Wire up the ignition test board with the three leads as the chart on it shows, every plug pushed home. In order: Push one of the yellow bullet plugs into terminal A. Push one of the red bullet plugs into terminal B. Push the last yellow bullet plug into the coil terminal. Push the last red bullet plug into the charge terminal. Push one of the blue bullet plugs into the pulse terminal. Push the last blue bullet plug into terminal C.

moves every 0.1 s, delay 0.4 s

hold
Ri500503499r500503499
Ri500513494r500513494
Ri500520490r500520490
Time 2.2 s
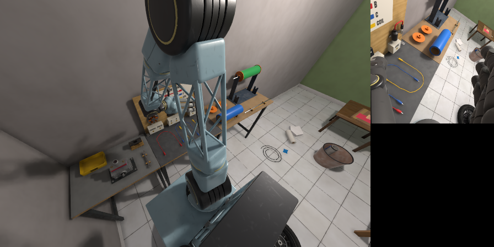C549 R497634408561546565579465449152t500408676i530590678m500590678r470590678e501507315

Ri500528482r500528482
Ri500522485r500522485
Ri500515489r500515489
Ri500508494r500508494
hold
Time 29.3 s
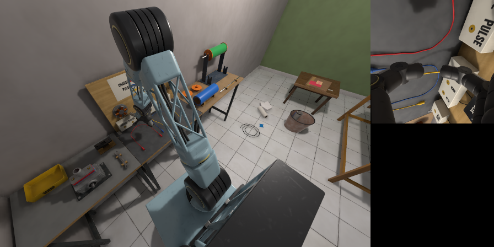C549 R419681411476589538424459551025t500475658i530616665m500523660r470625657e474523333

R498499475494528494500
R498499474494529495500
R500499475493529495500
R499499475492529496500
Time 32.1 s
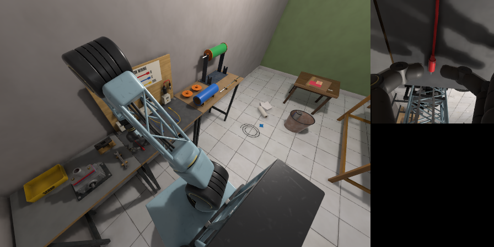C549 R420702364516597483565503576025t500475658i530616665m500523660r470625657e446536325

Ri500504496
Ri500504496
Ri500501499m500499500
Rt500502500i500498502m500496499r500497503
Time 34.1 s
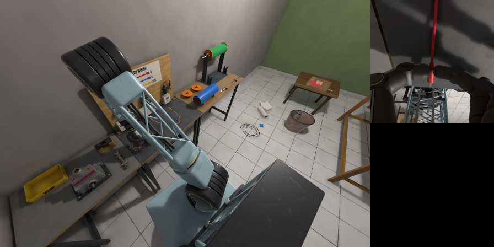C549 R420700364516597484565502576004t500484656i530617663m500512658r470599674e445536324

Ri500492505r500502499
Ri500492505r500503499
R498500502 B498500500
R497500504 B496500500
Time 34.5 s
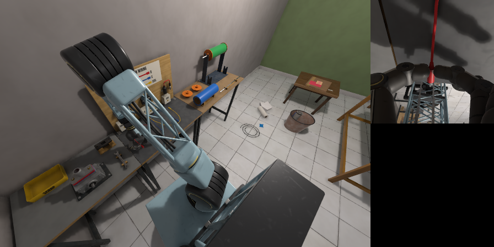C549 R420697364516597483565503576005t500484657i530607670m500512659r470591678e448534323

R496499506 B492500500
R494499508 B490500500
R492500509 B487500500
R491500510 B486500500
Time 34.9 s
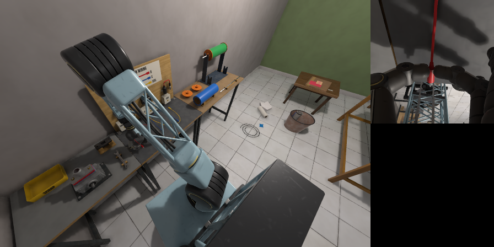C549 R420697365516597483565503576005t500484657i530599675m500512659r470594677e447534323

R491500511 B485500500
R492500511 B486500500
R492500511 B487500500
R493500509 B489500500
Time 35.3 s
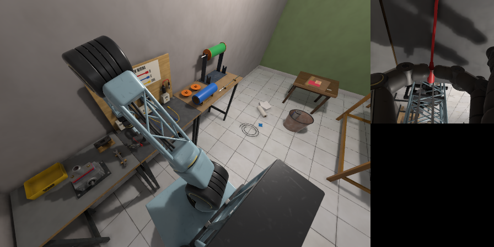C549 R417697368516597483565503576005t500484657i530598675m500512659r470594677e446535325

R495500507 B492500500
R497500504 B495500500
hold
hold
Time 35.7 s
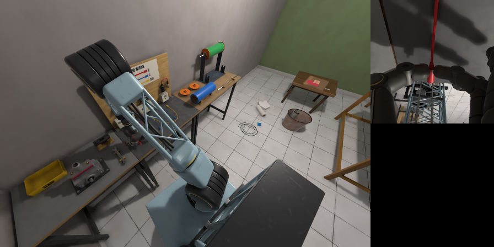C549 R413697373516597483565503576005t500484657i530598675m500512659r470594677e444538327

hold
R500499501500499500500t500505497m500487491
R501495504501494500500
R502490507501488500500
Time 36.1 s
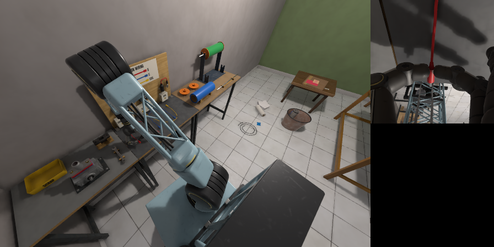C549 R412697374516597483565503576005t500484657i530598675m500512659r470594677e444539327

R503484512502481500500
R504479517503475500500t500508497m500485489
R504479520504471500500t500510496m500482487r500501500
R504481521505469500500t500512495m500480485
R504485522506469500500t500513493m500477482
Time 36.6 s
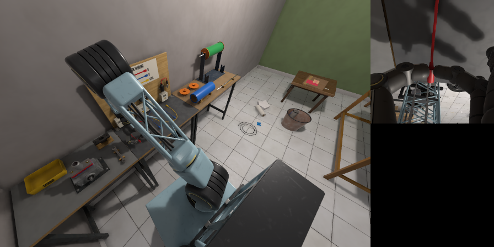C549 R412695376517597485558502582005t500483657i530598675m500512658r470594677e445538327

R503487523506470501500t500515492m500474480
R504491523506470502500t500515491m500473478
R504493524507470502500t500518491m500471478
R505496524507471503500
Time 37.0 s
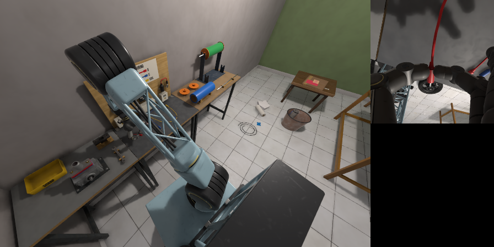C549 R414687384520598498522498598005t500484657i530598675m500512658r470595677e449533325

R504497524507471504500
R505500525507471506500
R505501525507471506500m500470476
R505501523506473506500e524495518
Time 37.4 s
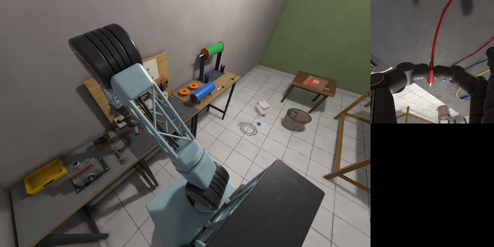C549 R415683394515598514478489597005t500484657i530598675m500512658r470595677e455529324

R504501522505475506500e525497520
R504501519504479506500e526498522
R504501516502483506500e527500524
R504501514501485505500e528501525
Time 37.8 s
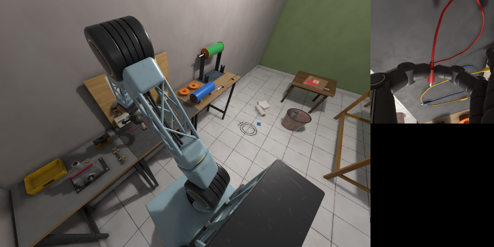C549 R416683404499596526441478578004t500485658i530598676m500512659r470595677e463526329

R504501513501486504500e530503526
R503501512501486504500e532504527
R503501511501487504500e534505528
R502501511501488505500e535507528
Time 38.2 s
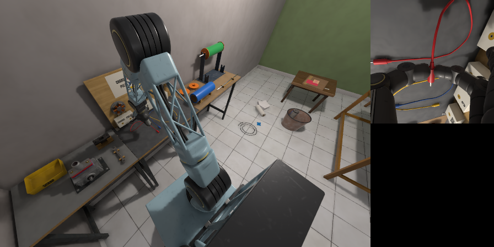C549 R417683412483594529422469554004t500485658i530598676m500512659r470595677e473525338

R502500512500488505500t500516490m500470474e536509528
R502500512500487504500
R503501512500487504500
R503501512500486505500e540516530
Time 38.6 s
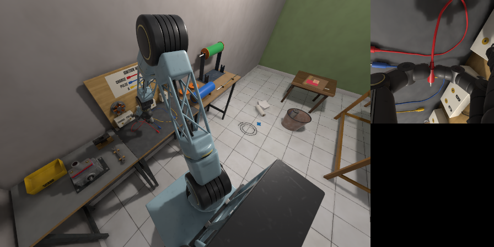C549 R418683417473593526414464537004t500485658i530598676m500512659r470595677e485527348

R503501513499485505500e540518529
R503501513499485505500e539520528
R503502516499482505500e542526531
R504502520498478507500e547536536
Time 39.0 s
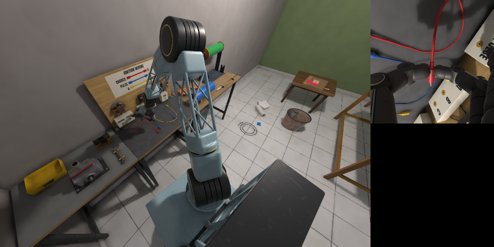C549 R419683422463591521411459521004t500485658i530598676m500512659r470595677e499531359

R505503525497474508500e547545539
R506504528497472509500e535548537
R505505529496471509500e515548535
R503508529495470509500e496549533
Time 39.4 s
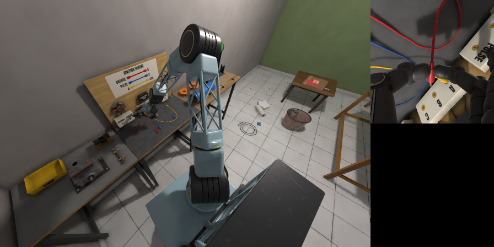C549 R419684427454588510411454500004t500485658i530598676m500512659r470595677e514539371

R503511529494472509500e482551531
R502515528493476508500e475553528
R501516526493479507500e471556526
R500518522494483506500e474555522
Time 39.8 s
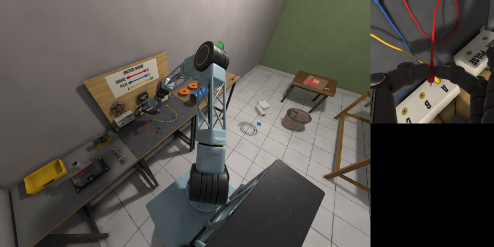C549 R421685438445582487423444470004t500485658i530598676m500512659r470595677e527557385

R500519519495488505500
R500513511497493503500
R500506504
Rt500513493i500499500m500473477r500499500
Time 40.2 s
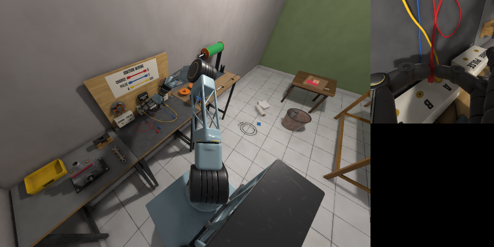C549 R422690449445573459446432451004t500485658i530598676m500512659r470595677e518578397

Rt500510495i500497501m500477481r500497501
Rt500506497i500496502m500481485r500496501
Rt500505498m500483486
R497500502i500498500m500483487r500499500
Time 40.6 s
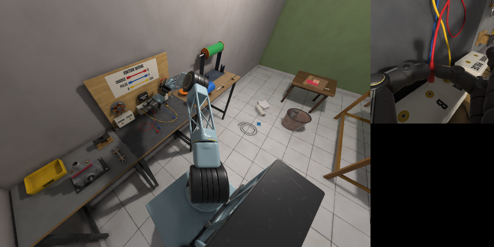C549 R423695454447568449455427449004t500485658i530598676m500512659r470595677e513593402

R494501506500501500500i500501499r500502499
R493501507
R494501506i500501500r500503499
R495500505
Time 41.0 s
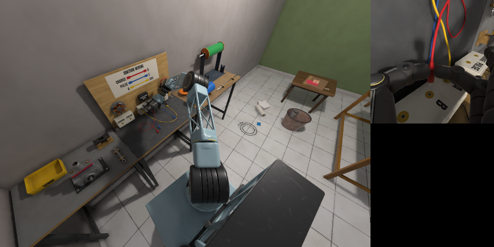C549 R422695454447568449455427449005t500484658i530595677m500512659r470591678e513593402

R495500505
R495499504
R495499504
R495499505
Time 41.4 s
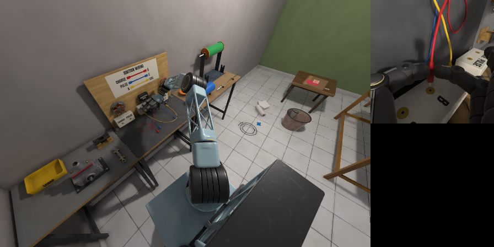C549 R420695456447568450455427449005t500483658i530595676m500512659r470593677e510596402

R496499505
R498499504t500508497i500500499m500482486
Rt500510495m500480484
Rt500512494m500477481
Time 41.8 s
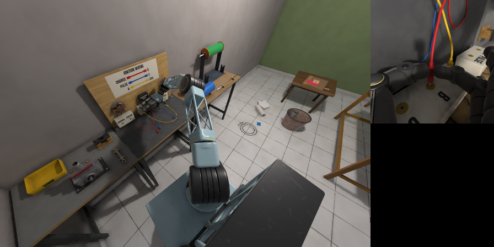C549 R418695458447568450455427449005t500483658i530595677m500512659r470594676e508598403

Rt500514493m500475479
Rt500517491m500471476
R499500503500501500500t500517490m500470474
R496499505501502501500
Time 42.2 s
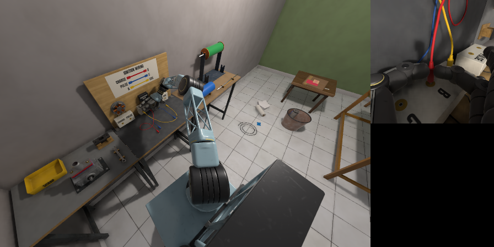C549 R417695459447568450455427449005t500483659i530594677m500512659r470595676e506600403

R495499507
R494498508501502501500
R493499508501503501500
R493499507502503502500t500519487m500472481
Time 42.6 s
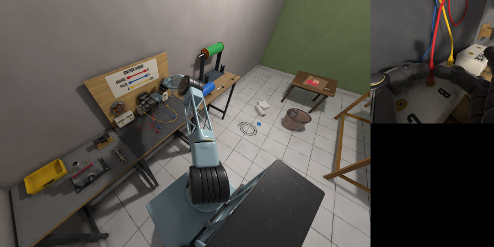C549 R417695459447568450455427449005t500484658i530594676m500512659r470595676e506600403

R493499507
R493500506
hold
hold
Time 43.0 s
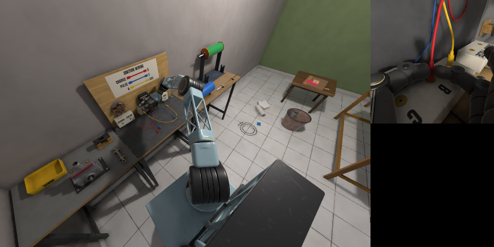C549 R415695461445568451454427449005t500484658i530594676m500512659r470595676e506600403

R496500503t500515490m500476484
Rt500506497m500490495
R497500502t500499500m500499500
R498500501m500501500
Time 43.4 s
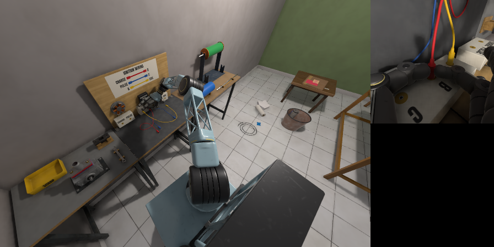C549 R414694462443568453454427449005t500485658i530594676m500513660r470595676e506600404

R499500500t500499500
Rt500498500m500502500
Rt500496500i500502499m500504500r500503499
R500500499t500492500i500510495m500507500r500509496
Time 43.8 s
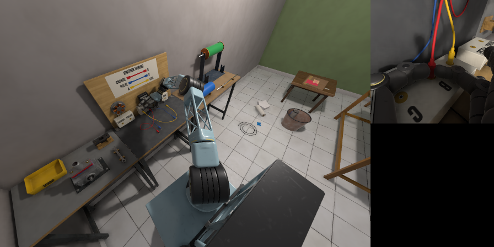C549 R414694462443568453455427449006t500484658i530594676m500513660r470594676e507600403

Rt500491500i500520489m500508500r500515492
Rt500494500r500528481
Ri500515490r500527480
Ri500512491r500521483
R501499501t500501500i500510492r500514487
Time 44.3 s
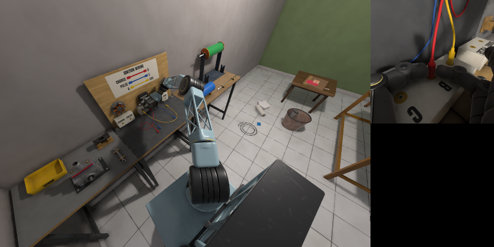C549 R415695462443568453455427449013t500480658i530597675m500516660r470597676e508600403

R506494503t500501500r500502498
R512488506i500504497r500496503
R522481506503500498500
R530478505507499495500r500499501
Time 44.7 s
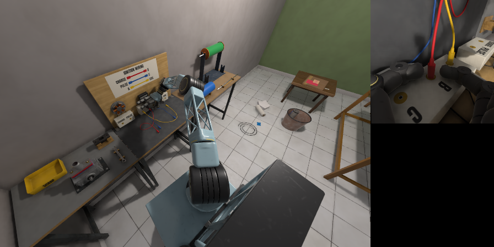C549 R415694462443568454455427449024t500475658i530617663m500522660r470625656e507599403

R537476506513497490500r500504496
R540480510519496487500r500505496
R537487516523495485500
R533493521524495485500r500502498
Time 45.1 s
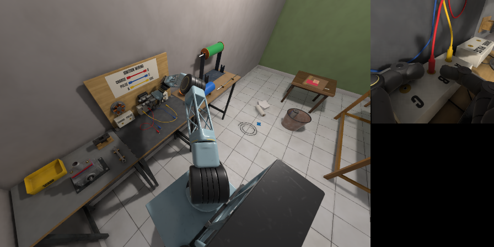C549 R419690464444569455454428448024t500475658i530625657m500522660r470623659e510596402

R528499526524495485500
R526505527525495486500
R525514526524495488500
R523521524521496490500
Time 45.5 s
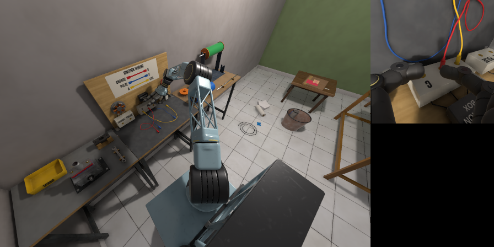C549 R435683469458586472447451431024t500476658i530625657m500522660r470625657e514575396

R516525518514497493500
R509523511508498496500
R504514505
R501505501
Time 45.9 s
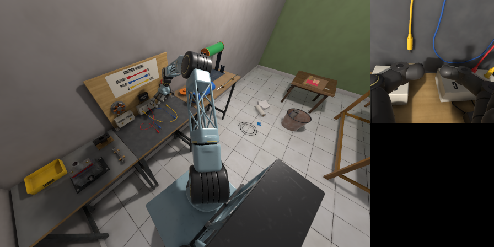C549 R447685480475597501447487416024t500476658i530625657m500522660r470625657e511563389

hold
hold
R501506499500503500500
R502512498500507500500
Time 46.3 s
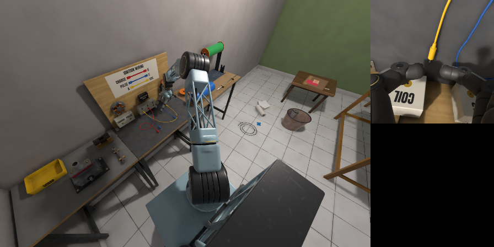C549 R452694486481597513450502414024t500476658i530625657m500522660r470625657e509564389

R502518497500510500500
R501520497500510499500
R502520499500507499500
R500519499
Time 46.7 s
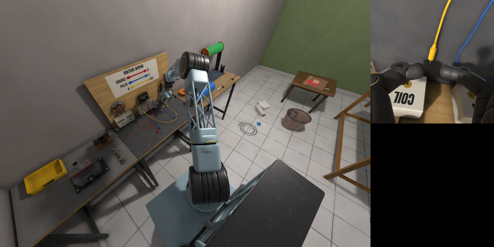C549 R453694486482597514448502414024t500476658i530625657m500522660r470625657e508564389

R501516500
R500513499
R500508499501500500500
hold
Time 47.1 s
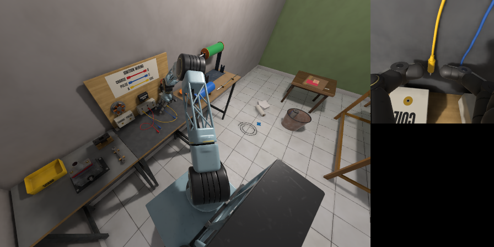C549 R453702485484598516438503422024t500476658i530625657m500522660r470625657e504566390

hold
Rt500501500m500499501
Rt500504501m500496501
hold
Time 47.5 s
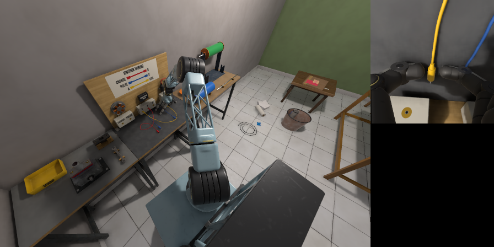C549 R453706485484598515437501422024t500476658i530627655m500522660r470625657e505569392

Rt500504500m500496500
Rt500503500m500496500
Rt500503500m500496500
Rm500496501
Rt500503501m500496501
